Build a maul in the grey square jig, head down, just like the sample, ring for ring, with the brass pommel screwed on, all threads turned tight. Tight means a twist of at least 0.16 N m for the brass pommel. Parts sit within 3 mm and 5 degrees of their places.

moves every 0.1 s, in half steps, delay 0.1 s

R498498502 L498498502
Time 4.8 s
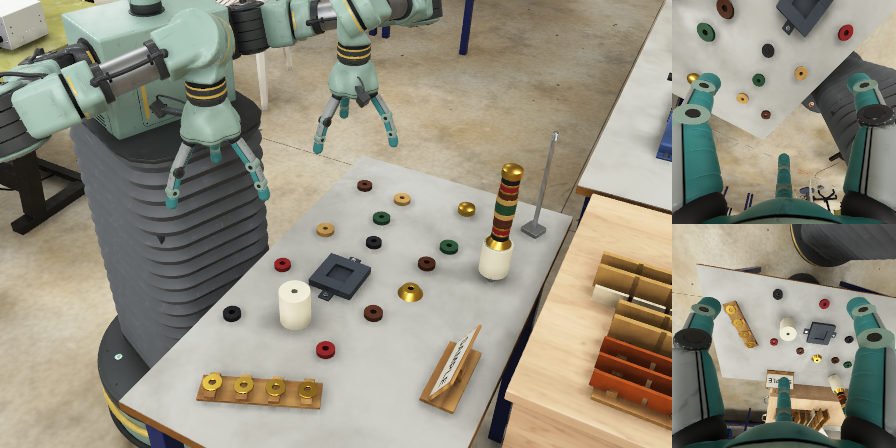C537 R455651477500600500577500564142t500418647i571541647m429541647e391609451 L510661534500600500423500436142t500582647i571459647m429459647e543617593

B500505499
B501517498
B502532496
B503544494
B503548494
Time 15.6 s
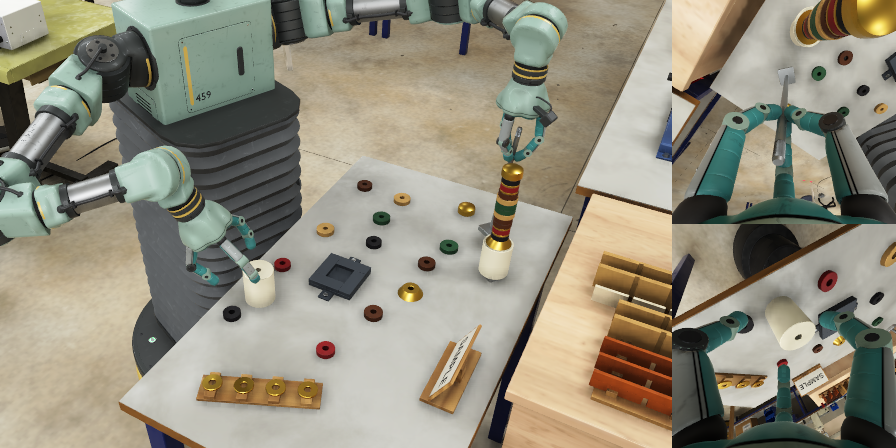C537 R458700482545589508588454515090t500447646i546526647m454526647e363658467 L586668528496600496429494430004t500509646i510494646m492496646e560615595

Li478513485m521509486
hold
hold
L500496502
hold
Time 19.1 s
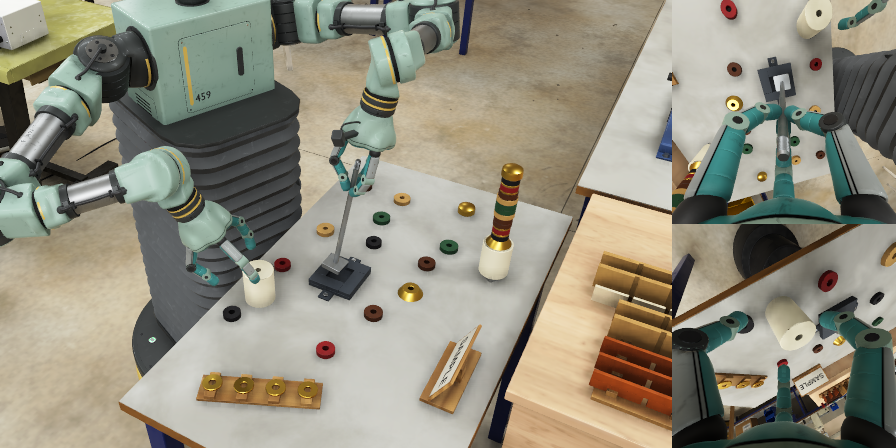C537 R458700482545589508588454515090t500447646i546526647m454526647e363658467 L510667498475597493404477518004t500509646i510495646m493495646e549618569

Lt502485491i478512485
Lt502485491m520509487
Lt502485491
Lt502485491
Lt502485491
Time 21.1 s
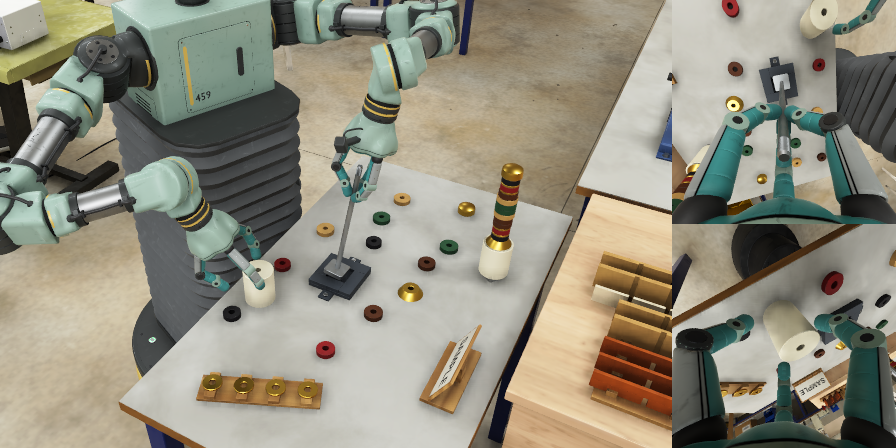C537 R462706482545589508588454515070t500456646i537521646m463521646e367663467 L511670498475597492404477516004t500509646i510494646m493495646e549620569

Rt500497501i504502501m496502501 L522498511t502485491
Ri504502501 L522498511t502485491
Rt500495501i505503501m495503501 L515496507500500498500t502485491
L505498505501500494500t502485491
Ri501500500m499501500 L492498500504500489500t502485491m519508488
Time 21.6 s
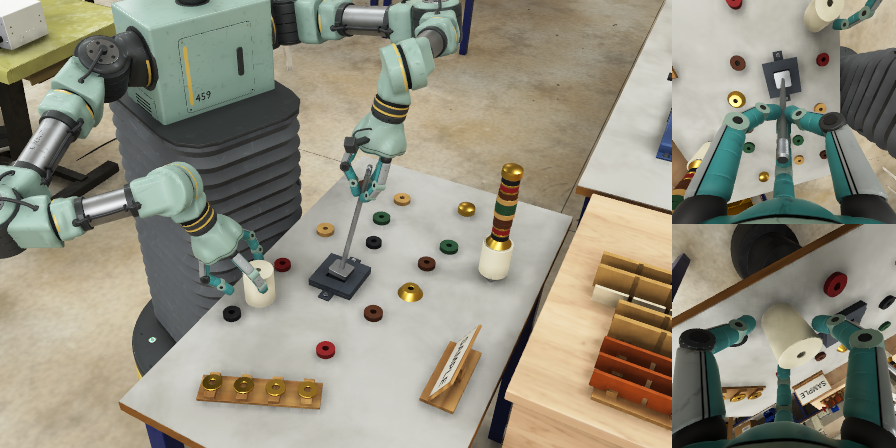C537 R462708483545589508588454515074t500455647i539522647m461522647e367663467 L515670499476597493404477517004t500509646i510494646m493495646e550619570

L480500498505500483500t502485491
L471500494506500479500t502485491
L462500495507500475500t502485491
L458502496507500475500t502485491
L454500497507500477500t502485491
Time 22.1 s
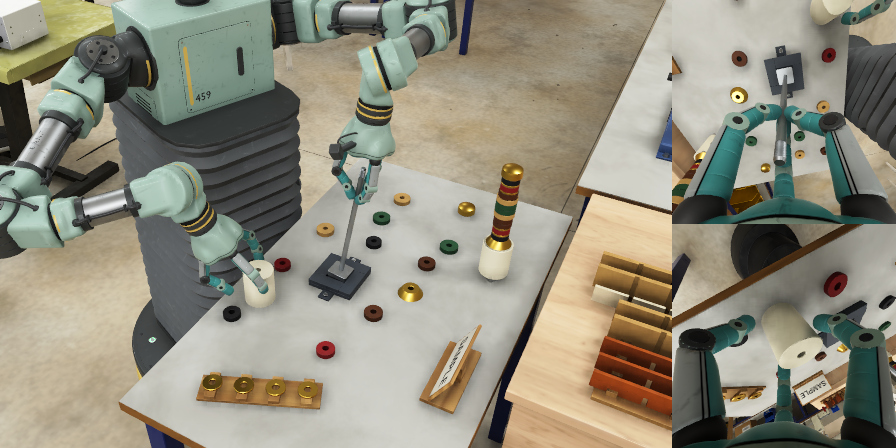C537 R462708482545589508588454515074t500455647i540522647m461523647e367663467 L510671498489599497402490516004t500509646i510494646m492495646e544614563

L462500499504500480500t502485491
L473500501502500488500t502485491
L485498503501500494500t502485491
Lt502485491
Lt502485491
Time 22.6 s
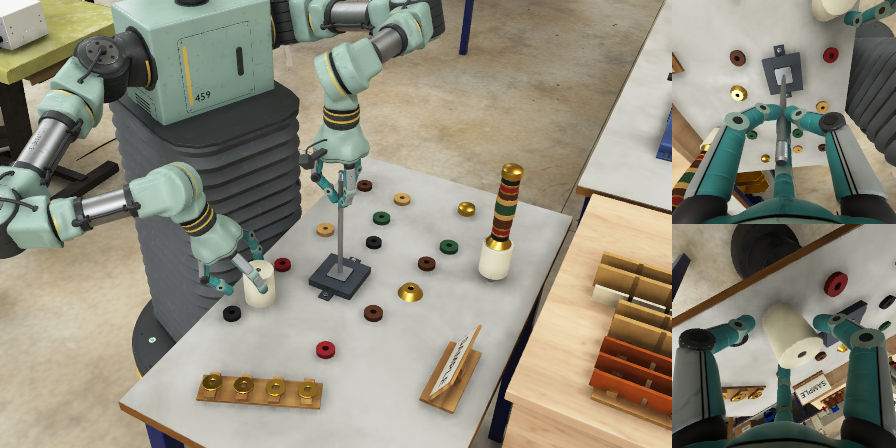C537 R462708482545589508588454515074t500455647i540522647m461523647e367663467 L504672497500600500401500516004t500509646i510494646m492495646e539612559

Lt502485491
Lt502486491
Lt502486491
Rt500505500i495498500m504497500 L502498502t501492496i488507493m510504494
R499498504500502500500 Lt500500501i499500500m501500500
Rt500505500m504497500 Lt500501500i501499500m499499500
R500498502500500500500t500505500i496497500m505498500 L499498504t500503500i502499500m498499500
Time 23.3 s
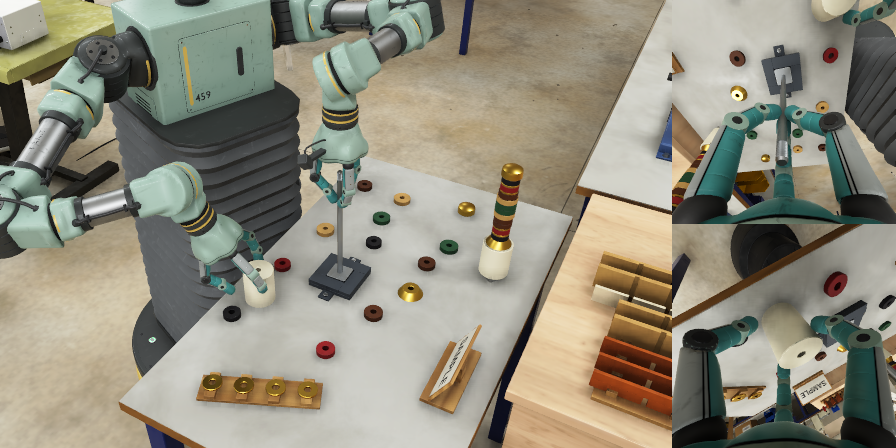C537 R462708483545589508588454514066t500460647i536521647m464520647e367664467 L504672497500600500401500516007t500510647i511493647m491494647e539612559

Rt500506500i496497500m505498500 L499488504t500504499i503499499m497498499
Rt500506500i499499500m501500500 L499470504t500508500i507497500m492496500
Rt500506500 L499452504t500516500i514492499m484491499
Rt500506500m499501500 L499442504t500523501i519489500m479488500
Rt500506500i499500500 L502452498500496500500t500522500i518489500m481489500
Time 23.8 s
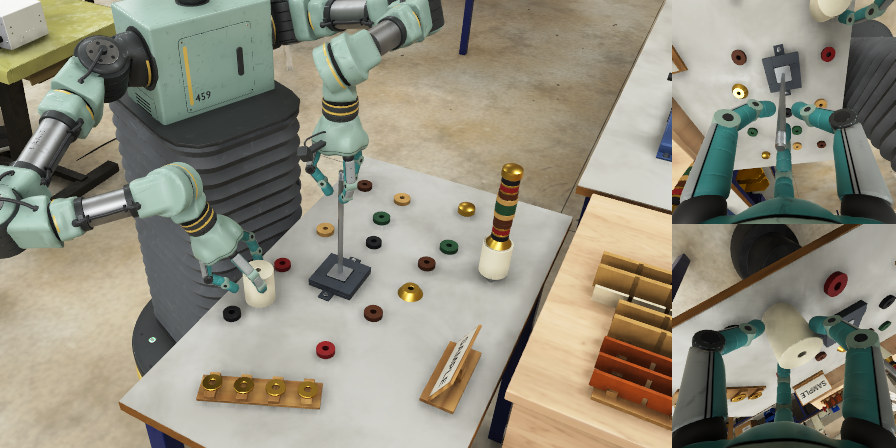C537 R462708482545589508588454515059t500468647i535520647m465520647e367664467 L504666497500600500401500516037t500526646i523487646m478487646e538608559

Rt500506500 L508476489500490500500t500514500
Rt500506500 L517506477500480500500
Rt500506500 L527530467500468500500
Rt500506500 L536548462500460500500
Rt500506500 L540554463500454500500
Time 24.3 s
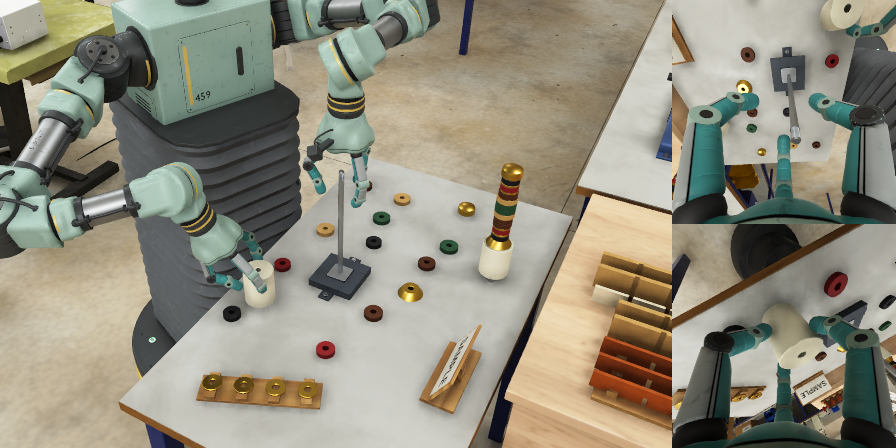C537 R462708482545589508588454515054t500477647i535520647m464521647e367664467 L508667492500600500400500500065t500540646i535480647m465480646e535609557

Rt500506500 L543560468500454500500e498558477
Rt500509495i486492496m514492496 L544560474498454500500
Rt500518490i472484489m527484490 L545562480498454500500
Rt500524484i463478480m536479482 L548562483498454500500
Rt500522487i464481482m535482483 L549564489500454500500
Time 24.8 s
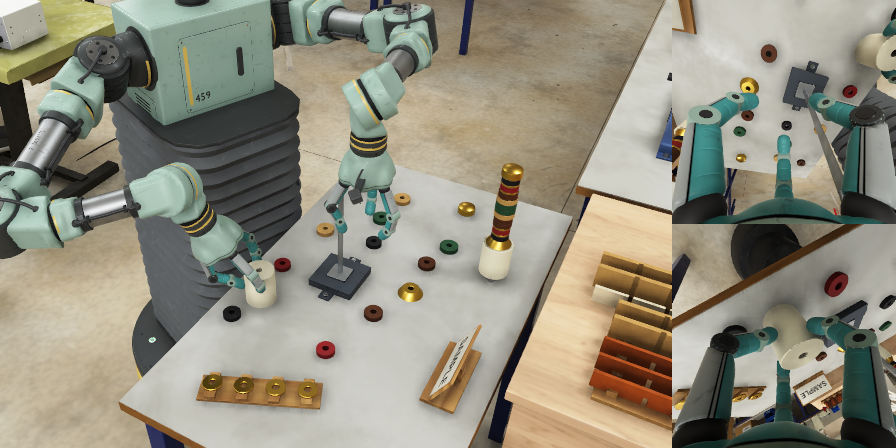C537 R462708482545589508588454515044t500484645i533517646m467517646e367664467 L517680485500600500406500466065t500540646i535480647m465480646e536620554

L549564491500454498500
R501486504i464483482m534485483 L549564498500454498500
R501472504t500520488 L549564501498454500500
R509446506498498500500 L550564506498454500500
R517418509500496500500e530458481 L549564510498454500500
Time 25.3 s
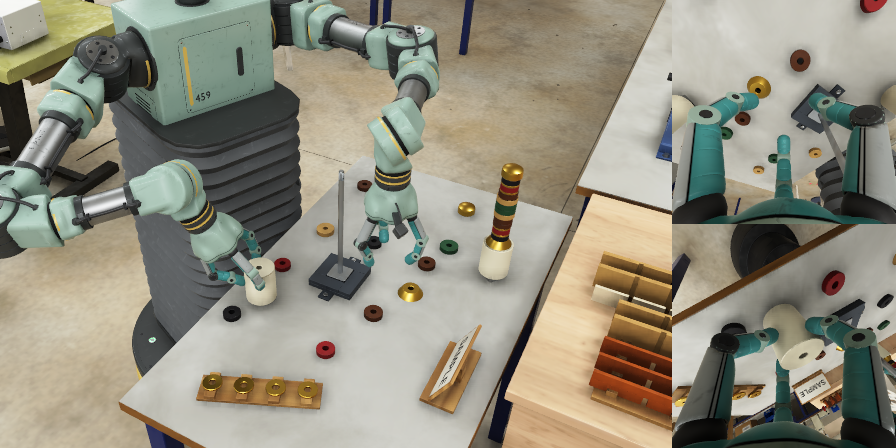C537 R463705483545589508588455515043t500484644i533517646m468516646e368662467 L528695484500600500423500436065t500540646i535480647m465480646e538630554

R528392512500492500500 L548564514498454500500
R536374515500492500500 L546566517500454500500
R542368516500492500500i464484482m535486483 L537564518500460500500
R545364519500492500500 L526558515500466500500
R549364520500490502500 L514544511498478498500
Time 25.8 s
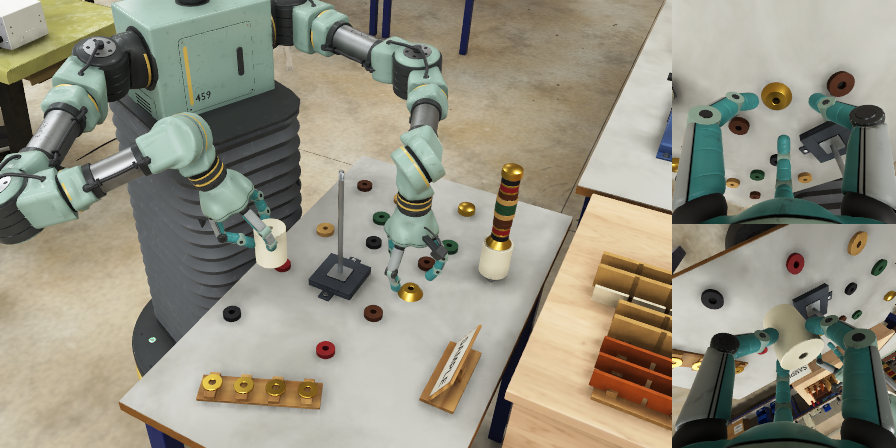C537 R470680485544589510587455520043t500485644i533517646m468517646e380649462 L537709486500600500447500415065t500540646i535480647m465480646e541640556

R553366523500490502500 L507524507
R557368523498492500500
R560372524498492500500t500519489i463485482m535486483 L499500504500498500500
R566374525500492500500
R574380529500492500500
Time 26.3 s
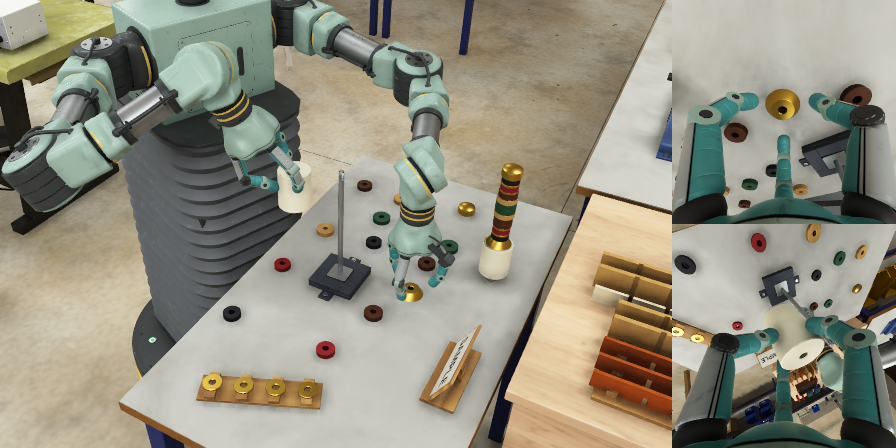C537 R482653489542590513586456526043t500485644i533517646m468517646e399631461 L538713487501600500452500412065t500540646i535480647m465480646e541642557

R579394532500492500500
R581414532498492500500 L499496504
R572444528t500518490i462485481
R551474520500496500500
R528496514
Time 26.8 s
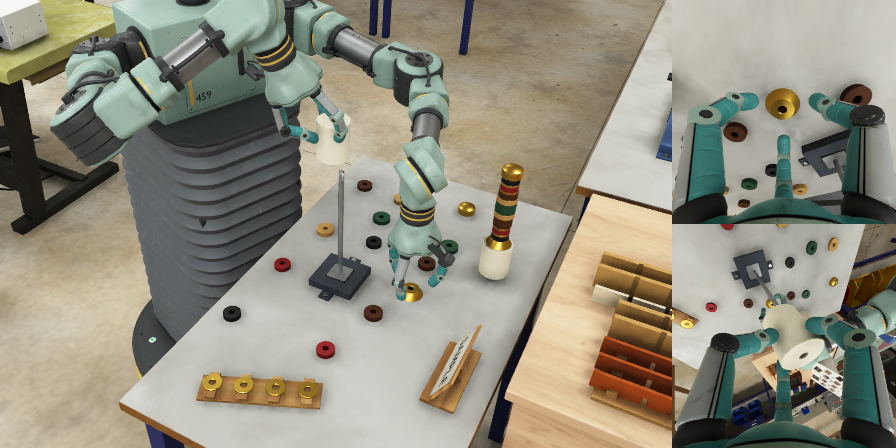C537 R498637495541590515585457530043t500485644i533517646m468517646e416617466 L538713487500600500452500412065t500540646i535480647m465480646e541642557

R511502506
hold
R500498502
R500496502498500498500t501517491m536487482
hold
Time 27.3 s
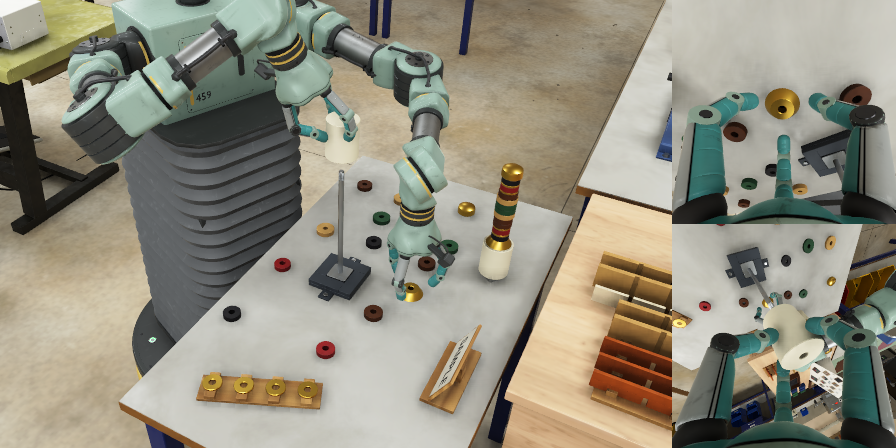C537 R500637495541590515585456530043t500485644i533517646m468517646e418618466 L538713487500600500452500412065t500540646i535480647m465480646e541642557

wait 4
Ri462486481 L498498502
Rt501516492
hold
L498496502
hold
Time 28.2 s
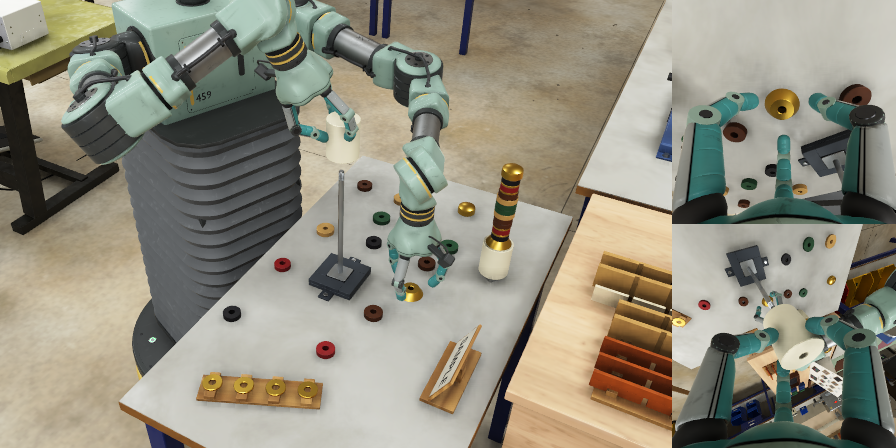C537 R500637495541590515584456531043t500484644i533517646m468517646e418618466 L538713487500600500452500412065t500540646i535480647m465480646e541642556

hold
R497498504
R497504504
R496508501502500500500t501515492i461487481m537487481
R496510501
R494510499502500498500
R494510501t501515493i462488482
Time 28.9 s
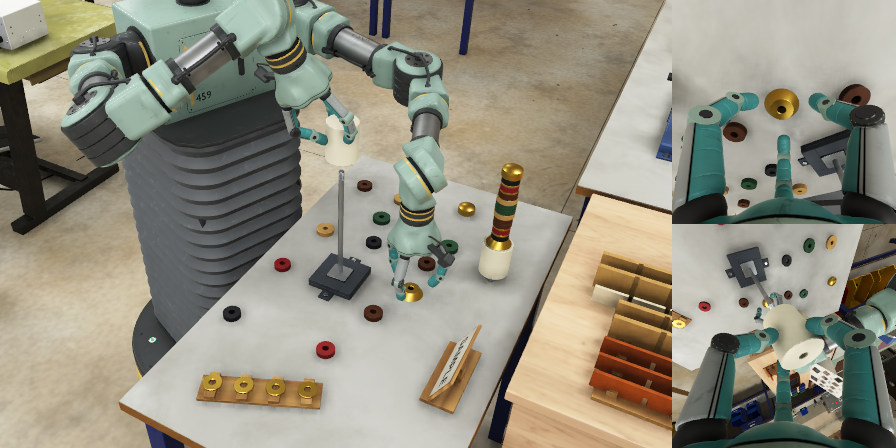C537 R500639495541590515585456530043t500484644i533517646m468517646e417620466 L538713487500600500452500412065t500540646i535480647m465480646e541642556

R494510501
R496510501
R496510501502500500500
R498510502
R498510502t501514493
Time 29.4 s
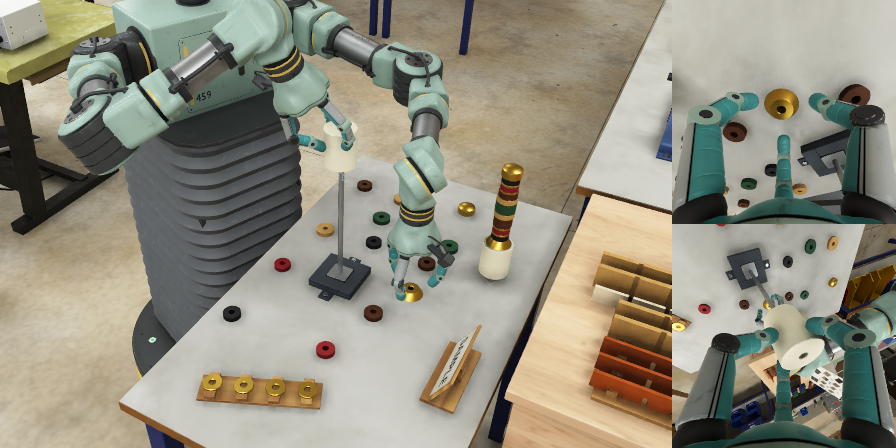C537 R499642495542589516584455530043t500484645i533517646m468517646e416622465 L538713487500600500452500412065t500540646i535480647m465480646e541642556

R498508502
R498508502
R498508502
R499510504
R499510504t501513493i461488481m538488481
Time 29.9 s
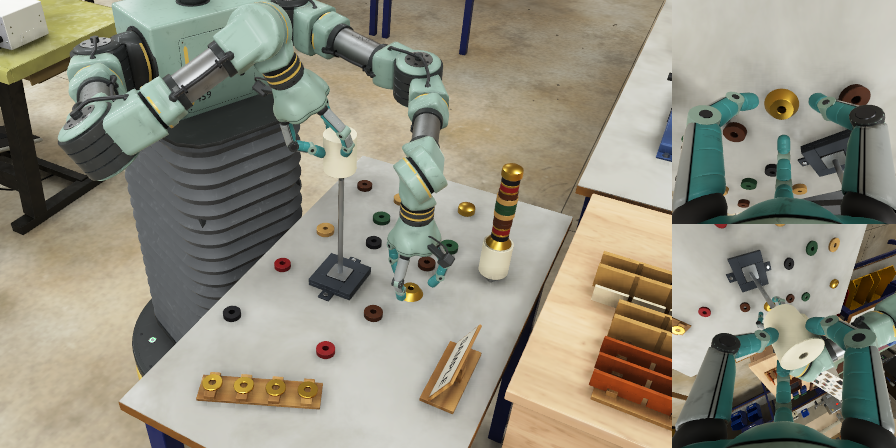C537 R499645495542589516584455530043t500484645i533517646m468517646e416624465 L538713487500600500452500412065t500540646i535480647m465480646e541642556

R499510504
R498512502t501513493
R498510502t501513493
R498506502t501513493
Rt501513494
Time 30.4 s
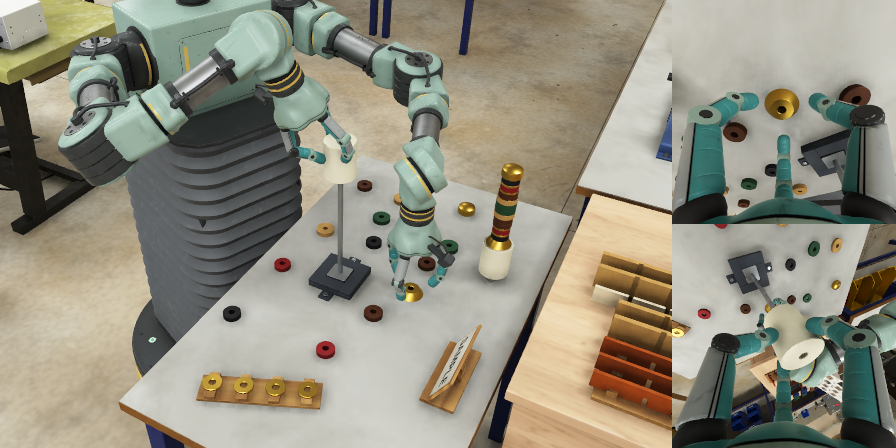C537 R499648495542589517584455530043t500484645i533517646m468517646e415626464 L538713487500600500452500412065t500540646i535480647m465480646e541642556

Rt501513494
Rt501512494
Rt501513494i461489481m538489481
R499498504t501512494
R499510504t501512494
R499528504t501512494
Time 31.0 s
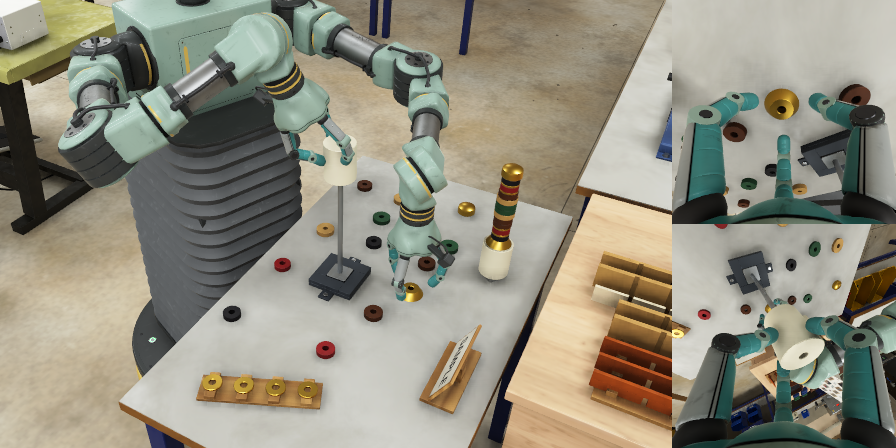C537 R499649495542589516584455530043t500484645i533517646m468517646e415627464 L538713487500600500452500412065t500540646i535480647m465480646e541642556

R500554502t501512494
R500574502t501512494
R498590502t501512494
R497596504t501512494
R498600502t501511494
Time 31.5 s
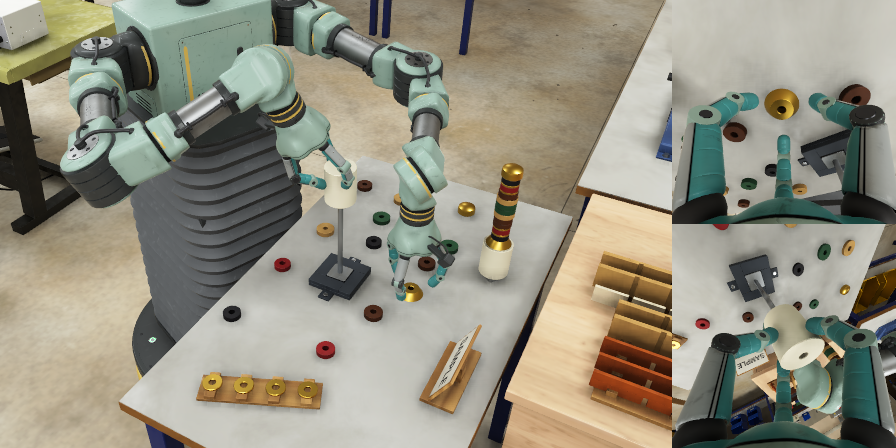C537 R499665495542589517584455530043t500484645i533517646m468517646e414638463 L538713487500600500452500412065t500540646i535480647m465480646e541642556

R500600502t501511495
R499600504t502511495
R499600504t502511495
R499598504t502511495
R500598502t502511495
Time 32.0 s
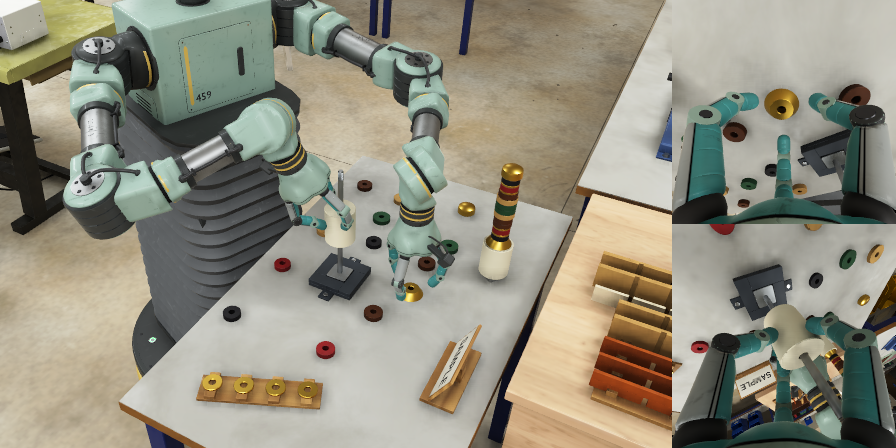C537 R500687495542589516584455530043t500484645i533517646m468517646e411653464 L538713487500600500452500412065t500540646i535480647m465480646e541642556

R500586502t502511495
R500572502t502511495m539490481
R500550502t502511495i460490481
R499532504t502511495
R500514502t502511495
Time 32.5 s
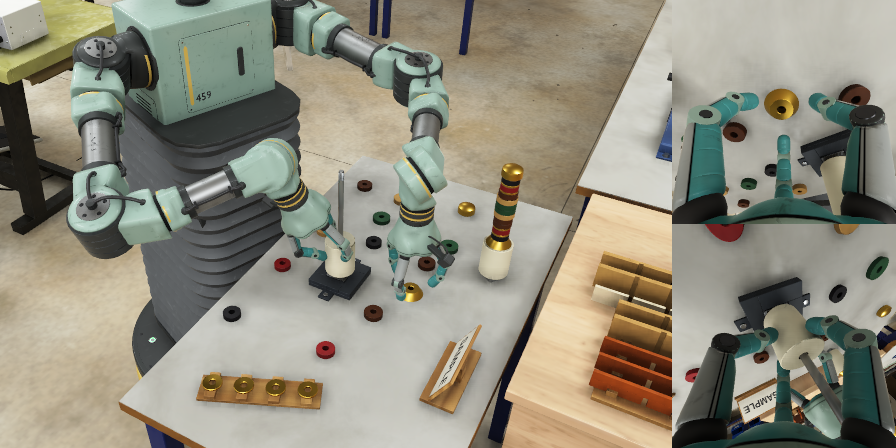C537 R500703495542589517584455530043t500484645i533517646m468517646e409663466 L538713487500600500452500412065t500540646i535480647m465480646e541642556

Rt502510495
Rt502510495
Rt502510495
Rt502510496
R499498504t501508496i466489485m532489485
Rt501503499i487496497m513496497
R497498504500502500500t500499500i500501500m500501500
Rt500498500i502501500m499501500
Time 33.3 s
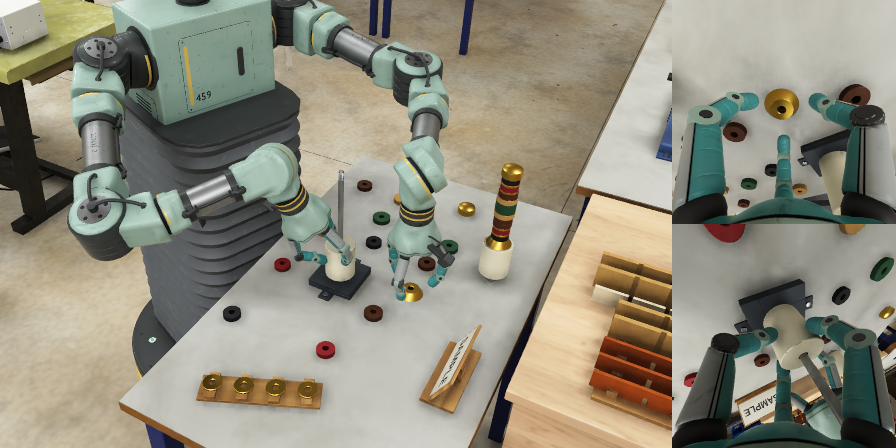C537 R500703495542589516584455530046t500483645i534517646m467518646e409664466 L538713487500600500452500412065t500540646i535480647m465480646e541642556

R498496502500500500500t500497500i502502500m498502500
R500482502t500496500i503502500m498502500
R500466502t500480501i509506500m491506500e505474493
R496452499498498502500t500475501i512508500m486509500
R491452494497494504500i508506500m491506500
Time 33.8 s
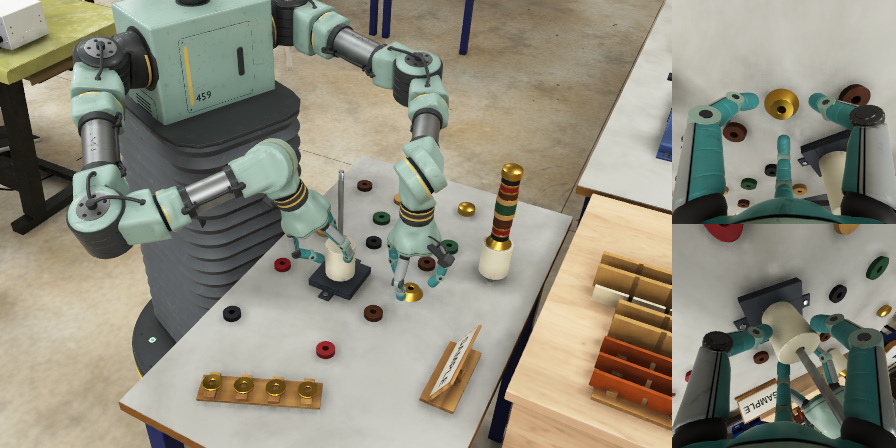C537 R500699495542589516584455530070t500466646i542523646m459523646e409660465 L538713487500600500452500412065t500540646i535480647m465480646e541642556

R474462479495490507500t500489500i502502500m497502500
R457476461491484513500i497499500m504498500
R434494440486480518500i495498500m506497500
R419506427484474521500t500499500i495498500m505497500
R408516419483472523500
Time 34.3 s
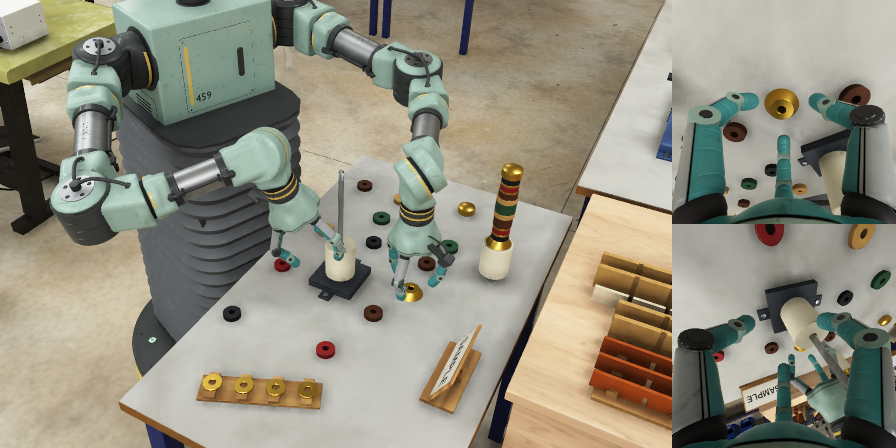C537 R489696486531594514584466543077t500455646i541524646m459524646e403651462 L538713487500600500452500412065t500540646i535480647m465480646e541642556

R406522416483470525500
R406524416483470525500
R408526417482470527500
R410524419483472525500
R415520424483474523500
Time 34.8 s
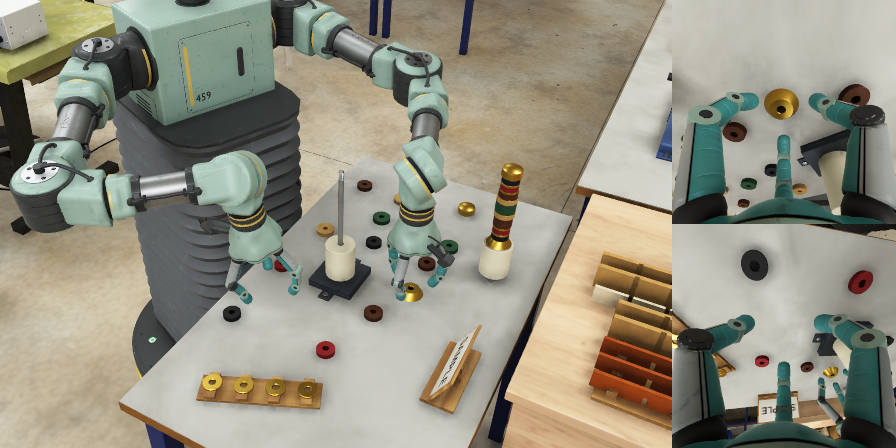C537 R469701467511599507576487563076t500455646i540523646m460523646e392644460 L538713487500600500452500412065t500540646i535480647m465480646e541642556

R428514439486478520500
R446510455489482516500
R469504473
R486500489
hold
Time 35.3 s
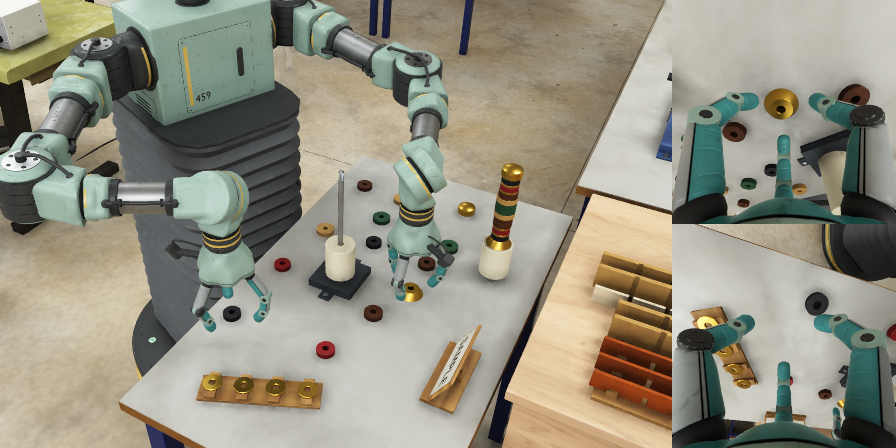C537 R458704457500600500569499572076t500455646i540523646m460523646e387640460 L538713487500600500452500412065t500540646i535480647m465480646e541642556

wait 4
R501498504
hold
hold
R501496504
hold
hold
L499498504
L499502504
L501506506
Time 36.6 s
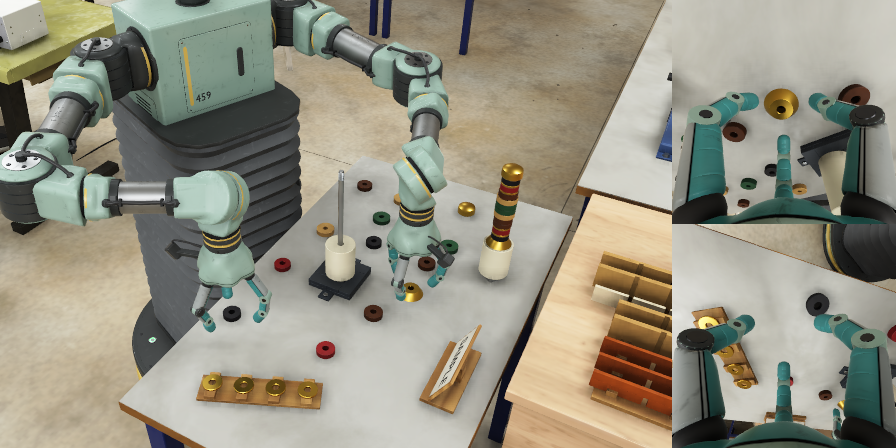C537 R458704458500600500569500572076t500455646i540523646m460523646e387640460 L538713487500600500452500412065t500540646i535480647m465480646e541642556

L501510506
L503512507
L501512504
L501510504
L500508502
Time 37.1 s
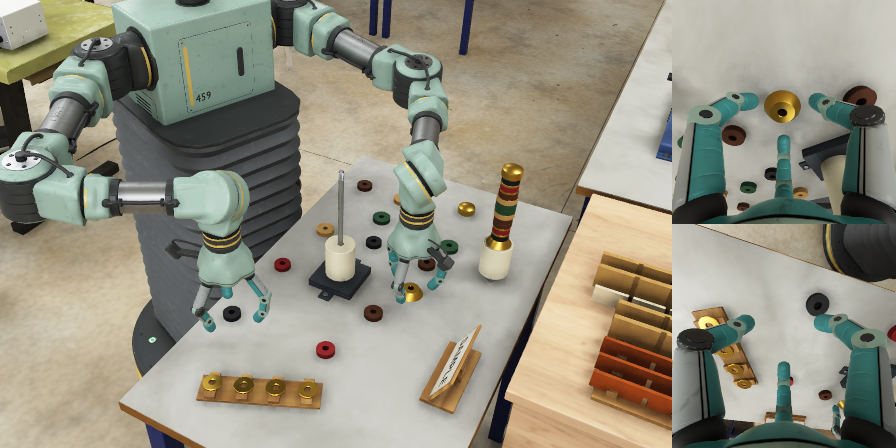C537 R458704458500600500569500572076t500455646i540523646m460523646e387640460 L538715487500600500452501412065t500540646i535480647m465480646e541644557

L500506502
L500506502
L499504504
L499504504
L499504504
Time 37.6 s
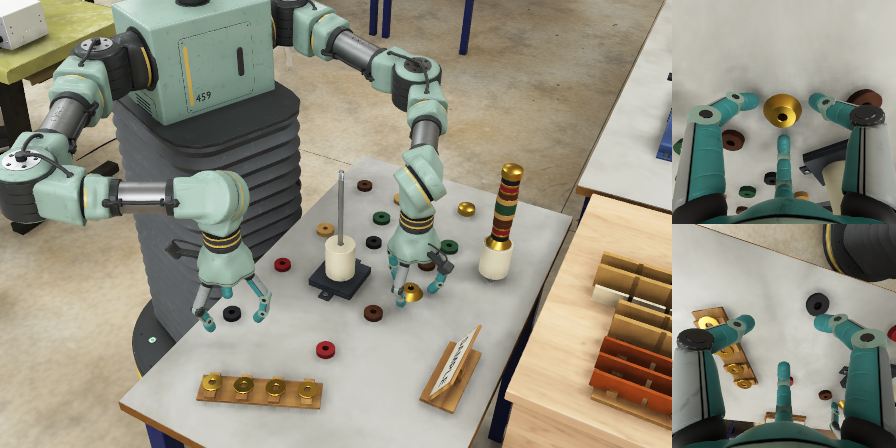C537 R458704458500600500569500572076t500455646i540523646m460523646e387640460 L538717487500600500452500412065t500540646i535480647m465480646e541645556

L499504504
L499504504
L499498504
hold
hold
hold
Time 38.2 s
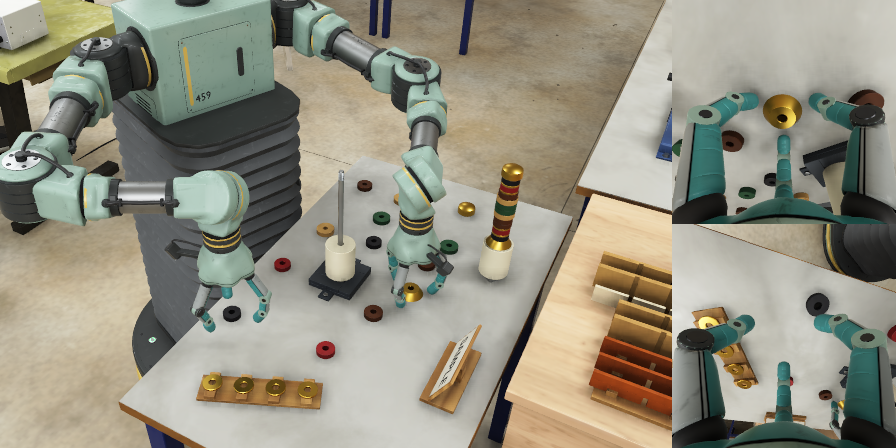C537 R458704458500600500569500572076t500455646i540523646m460523646e387640460 L538718487500600500452501412065t500540646i535480646m465480646e541645556

hold
Li500501500
Lt500496500i497502500m503502500
L501496504500502500500t500488500i490506500m510506500
Li490506500
Lt500489500i490506500m510506500
L500496502t500496499i495503499m504503499
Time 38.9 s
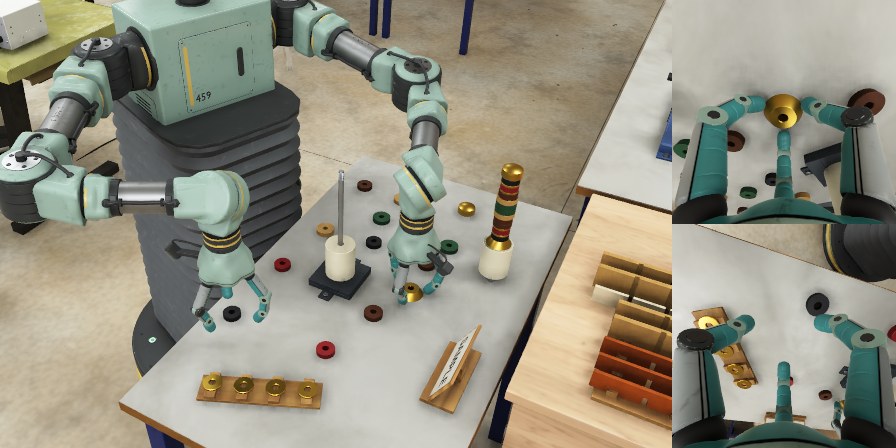C537 R458704458500600500569500572076t500455646i540523646m460523646e387640460 L538717487500600501451501413043t500528646i526485647m474485646e541645557

Lt500488496i484509494m515509494
Lt500498499i498501499m502501499
Lt500496499i494503498m505502499
L497498506
L490498510
L480498518
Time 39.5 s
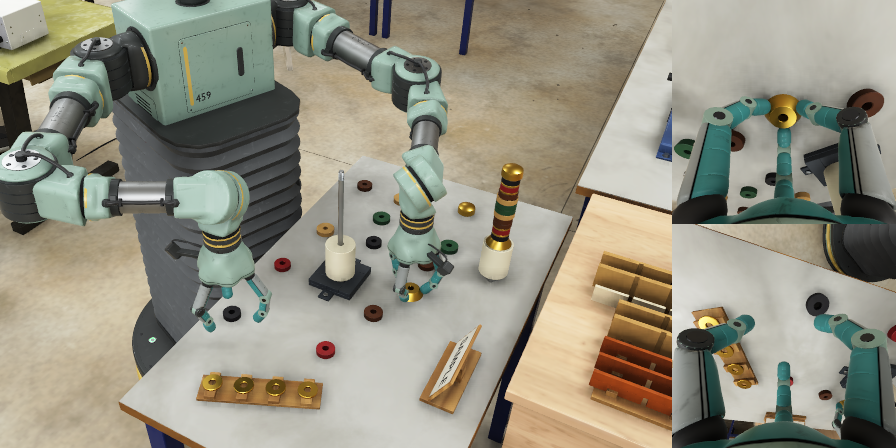C537 R458704458500600500569500572076t500455646i540523646m460523646e387640460 L538717487501600500451501413034t500525645i523487646m479488645e541645557

L471498533
L468498547
L472498560
L479498567500498502500
L490498571
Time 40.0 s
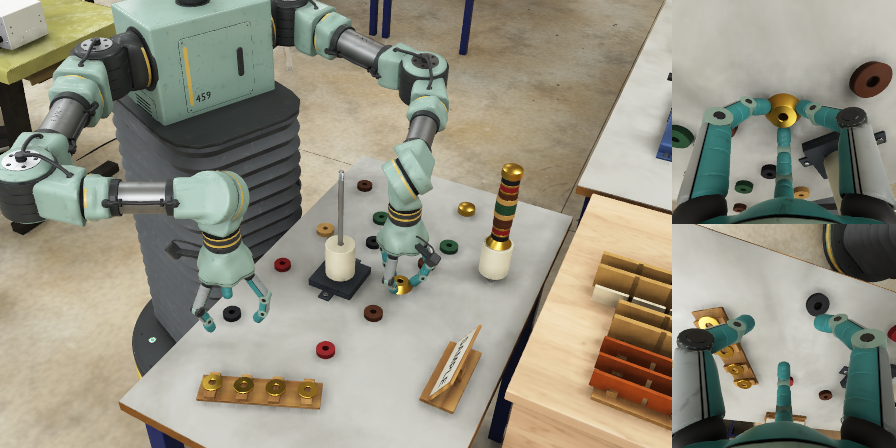C537 R458704458500600500569500572076t500455646i540523646m460523646e387640460 L532717495501600500451501413034t500525646i523487646m479488645e547645564

L499500575
L508500575
L512500576
L516500574m502501499
L520500575i496503499
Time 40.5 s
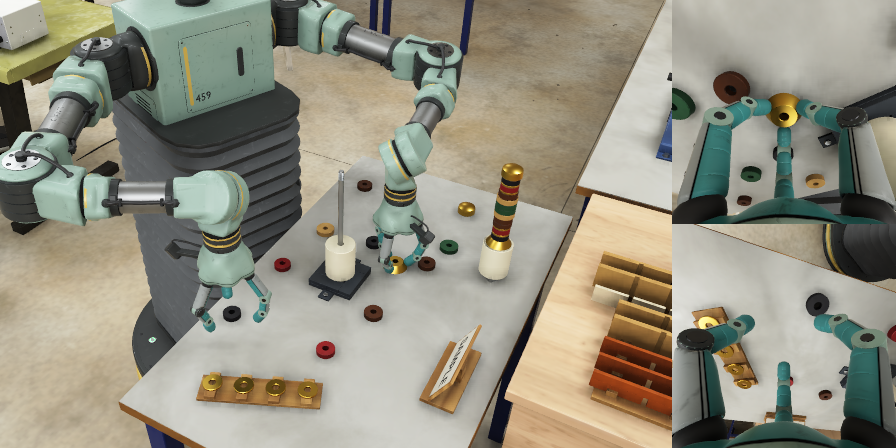C537 R458704458500600500569500572076t500455646i540523646m460523646e387640460 L533717510500600500452500412033t500525646i522488645m480489645e556644577

L524500574t500496499
L526500572
L529500571i497502499
L531500569
L533500570
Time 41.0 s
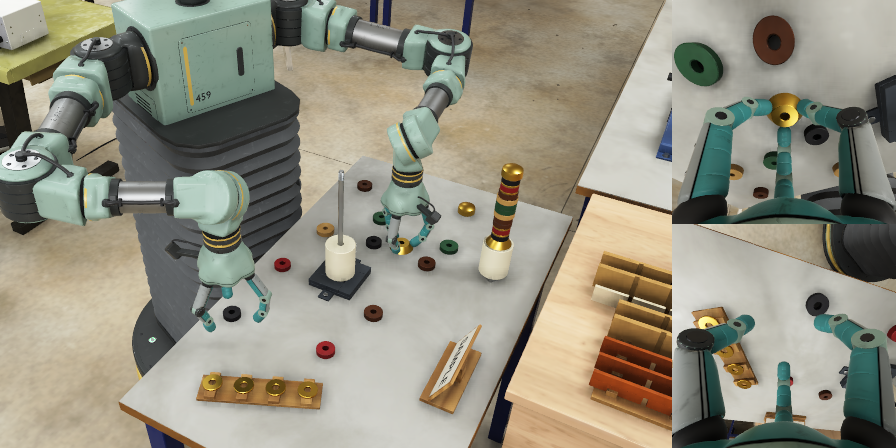C537 R458704458500600500569500572076t500455646i540523646m460523646e387640460 L538717525500600500452500412033t500526646i522488645m480489645e562643592

L533500570
L535500568
L535500568t500494498i497503499m502502499
L536500566
L538500567
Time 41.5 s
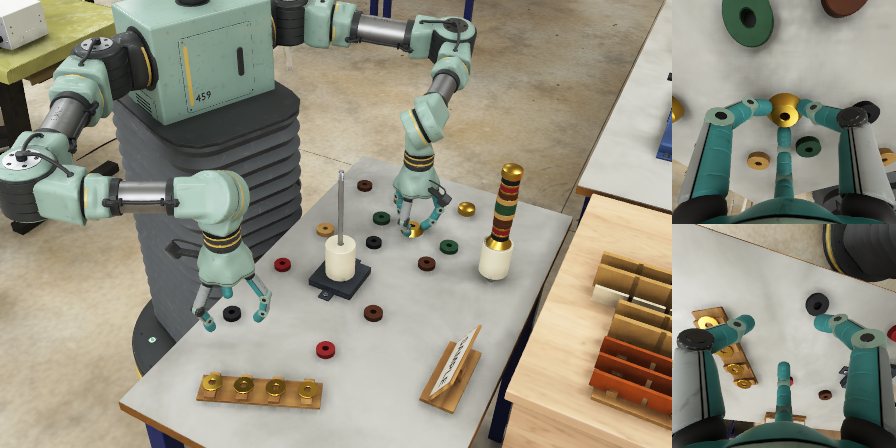C537 R458704458500600500569500572076t500455646i540523646m460523646e387640460 L545717539500600500452500412033t500525646i521488645m480489645e565642607

L538500567m502502500
L538500567
L538500565
L540500565i498503499
L541500563
